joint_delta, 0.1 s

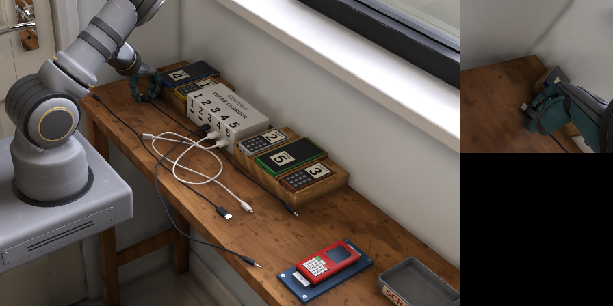R joints -1 49 50 115 74 -49 -65, 419 284 812, 0 0 -100, 99 11 0, 25, tips 13 21 104, 18 58 105, 3 58 105. Torso joints 530. Base. Camera -267 -941 1689, 50 63 -60, 81 -59 5

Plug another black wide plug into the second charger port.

R500502499499501501499491t500505500i500496500m500495500 B500500500
